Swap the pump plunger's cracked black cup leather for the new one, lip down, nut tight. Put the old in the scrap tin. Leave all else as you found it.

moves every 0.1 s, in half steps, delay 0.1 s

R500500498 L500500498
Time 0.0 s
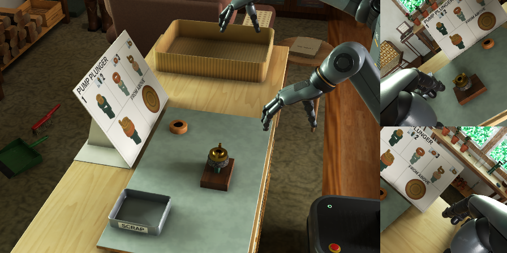C536 R541671623499600500401499515096t517487622i529606624m506607625r482607621e611656688 L563679498499600499599501485096t517513622i529394623m506393625r482393621e646695468

B504500497
L500500500 B517500489
B533499476
R488506506 L488504506 B546498465
L484506508 B551498461
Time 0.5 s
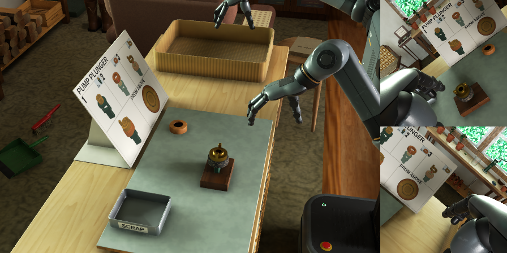C536 R534670630499600501402499520096t517487622i529606624m506607625r482607621e607656692 L551679504498600500598502480096t517513622i529394623m506393625r482393621e635695470

B549498466
B542499474
L508496496 B526499486
R506498494
L512496494
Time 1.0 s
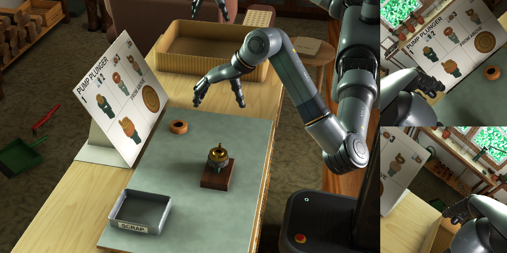C536 R517672651500600500405500530096t517487622i529606623m506607625r482607621e598657704 L520680524500600499595500470096t517513622i529394623m506393625r482393621e599695481

hold
hold
hold
hold
hold
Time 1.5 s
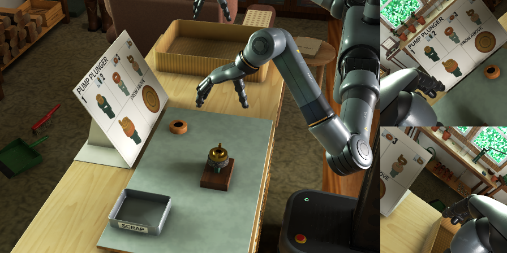C536 R518672649500600500404500529096t517487622i529606623m506607625r482607621e598657704 L522679523499600499596501471096t517513622i529394623m506393625r482393621e600695481

R504496498
hold
hold
L494532490t500496501i500504501m500504500r500505500
L493566478500498500500t500491502i499509501m500510500r501510500
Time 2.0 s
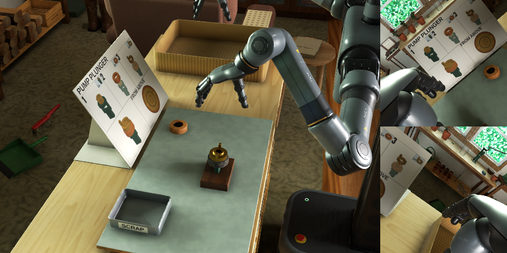C536 R518671650500600500404499529096t517487622i529606623m506607625r482607621e598656704 L522680523499600499596501470096t517513622i529394624m506393625r482393621e599695481

L493588470t500490501i499511501m500512500r501512500
L491596468500498498500i499510500m500511500r501511500
L491602470500498498500t500495500i500505500m500505500r500505500
L491600474500498500500i500500499m500501500r500503500
L496588484500498500500t500491501i500504500m500502500
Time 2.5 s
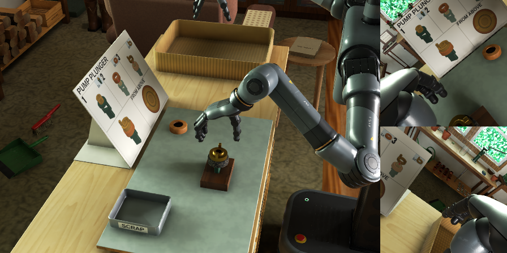C536 R518671650500600500404499529096t517487622i529606623m506607625r482607621e598656704 L519705515500600500596500472077t517501624i528408625m506407625r483408621e610708483

L500572494t500497500i500501500
L502542500t500495500i500504501
Lt500502499i500499500
Lt500502500
hold
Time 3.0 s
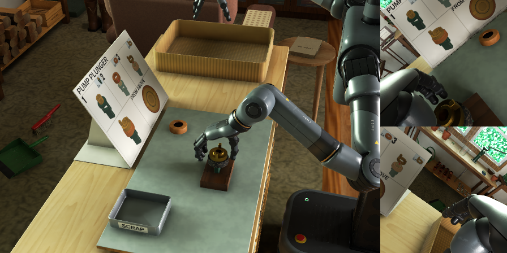C536 R518671650500600500404499529096t517487622i529606623m506607625r482607621e598656704 L519718514500600500596500473070t517496624i528410625m506409625r483409621e617714486

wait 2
L500498500t500495500i499506500m500506500r500505500
L498496502t500489500i499512500m500511500r501511500
Lt500489500i499512500m500512500r501512500
Lt500490500i499512500m500512500r501512500
Lt500491500i500505500m500507500r501510500
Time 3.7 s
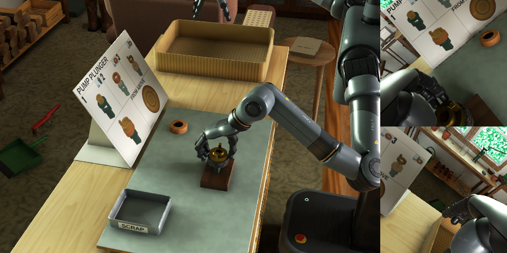C536 R518671650500600500404499529096t517487622i529606623m506607625r482607621e598656704 L519717514500600500596500473051t517488624i526421625m506420625r484420621e617714486

Lt500501500i500500501m500505500r500505500
Lt500497499i500503499m500501499r500504500
L502500500500498500500t501485497i499510498m500504498
L502500500500488500500t502473495i499516497m500507498
L500500500500472500500t503471494i499516497m500508498
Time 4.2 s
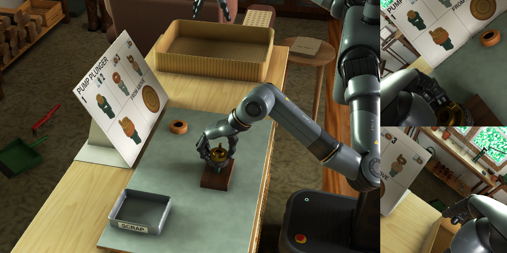C536 R518671650500600500404499529096t517487622i529606623m506607625r482607621e598657704 L519717514500600500597500474045t516485623i526424624m506424624r485428621e617714486

L500500500500452500500t503470493i498519496m500512497r500502500
L500500500498436500500t505470493r500503500
L500500500498418498500
L500500500498412500500
L500500500498442500500e472484495
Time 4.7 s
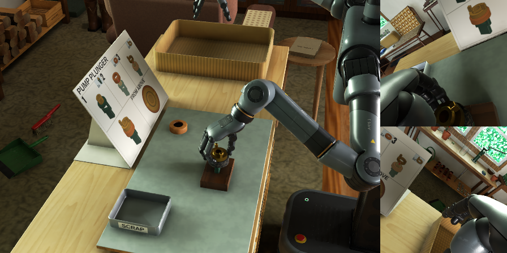C536 R519671650499600500404499529096t517487622i529606623m506607625r482607621e598656704 L519717514500600500595500531043t515484623i526424625m506425624r485431621e615713485

L500500500500478500500
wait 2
Lt504477495i499514497m500508498
Lt501492499i500505499m500503499
Lt500501500i500499500m500499500r500499500
Lt500501500i500499500r500498500
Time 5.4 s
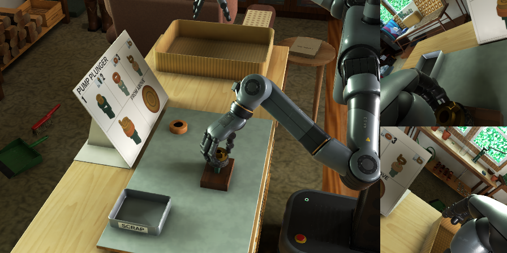C536 R518671650500600500404499529096t517487622i529606623m506607625r482607621e598656704 L519717514500600500588500548044t516485623i526424624m506425624r486432621e611711485

Lt500501500i500498500m500498500r500497500
Lt500502500i500498500m500497500r500497500
Lt500505500i501494500m500494500r499493500
Lt501507500i501493500m500492500r499488500
Lt501504500m500494500r499488500
Lt501501500i500498500
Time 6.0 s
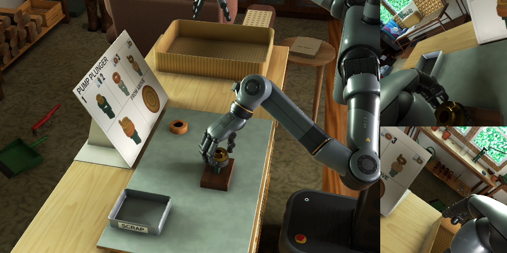C536 R518671650500600500404499529096t517487622i529606623m506607625r482607621e598656704 L519717514500600500588500548059t516492624i527416625m506417624r484420621e611711485

hold
hold
L500498502
L498492502
L490486504500502500500
L466490513
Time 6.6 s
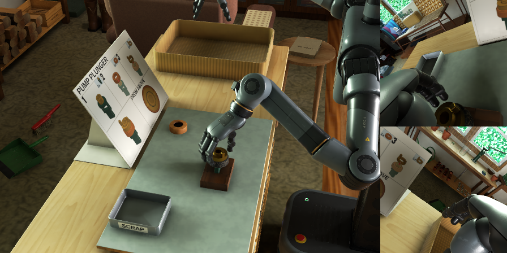C536 R518671650500600500404499529096t517487622i529606623m506607625r482607621e598656704 L519716514500600500588500548061t516492623i527415625m506415624r484415621e611711485

L445496518500504500500
L436500508500506500500
L442502490500506500500t501495500
L457502467500504502500
L473502451500504502500t499493500
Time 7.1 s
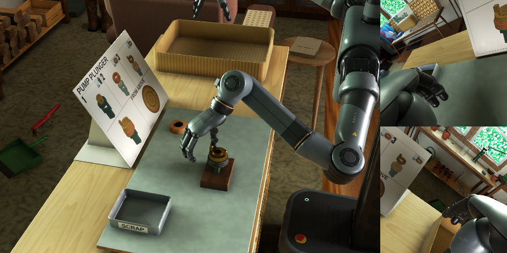C536 R518672650499600500404499529096t517487622i529606623m506607625r482607621e598656704 L505715515501600500590499544064t518495623i527415625m506415624r484415621e599707486

L498500444500506502500t498494500e524500491
L520500447500506502500t497496500e540508491
R502498498 L541498465500506502500e550514492
L552500484500506500500t497501500
R502500502 L550500510500506500500t498505500
